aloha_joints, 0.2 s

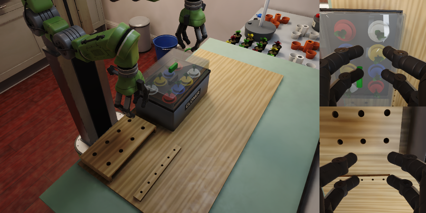R joints 5 -7 72 52 110 160 15, 515 -237 199, 0 0 -100, 1 100 0, 40, tips 18 -28 147, 18 28 146, -18 28 146, -18 -28 146. L joints -12 1 92 23 114 155 -54, 535 104 274, 0 0 -100, 100 -1 0, 24, tips 19 20 146, 18 -20 146, -18 -21 147, -18 21 147. Torso joints 816. Base. Camera 934 -642 774, -43 56 -71, 82 58 -3
[-0.206, 0.015, 1.599, 0.406, 1.994, 2.697, -0.950, 0.19, 0.019, 0.020, 0.146, 0.018, -0.020, 0.146, -0.018, -0.021, 0.147, -0.018, 0.021, 0.147, 0.092, -0.131, 1.259, 0.912, 1.917, 2.784, 0.260, 0.31, 0.018, -0.028, 0.147, 0.018, 0.028, 0.146, -0.018, 0.028, 0.146, -0.018, -0.028, 0.146, 0.816, 0.000, 0.000, 0.000]

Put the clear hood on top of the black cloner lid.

[-0.205, 0.014, 1.605, 0.401, 1.988, 2.698, -0.953, 0.20, 0.019, 0.021, 0.147, 0.018, -0.020, 0.146, -0.018, -0.020, 0.146, -0.018, 0.021, 0.146, 0.092, -0.133, 1.261, 0.912, 1.916, 2.784, 0.259, 0.32, 0.018, -0.028, 0.147, 0.018, 0.028, 0.146, -0.018, 0.028, 0.146, -0.018, -0.028, 0.146, 0.816, 0.000, 0.000, 0.000]
